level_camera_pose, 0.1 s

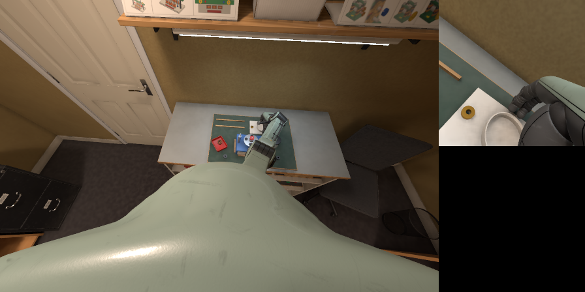R 321 872 638, 0 100 1, 10 -1 100, 88, tips 19 3 149, 31 109 150, 8 110 150, -13 48 80. Camera 915, 0 88 47, 100 0 0
R580718410500600501510499600088t500500500i500500500m500500500r500500500

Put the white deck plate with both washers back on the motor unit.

R580720410500600501510499600069t500511500i500490500m500490500
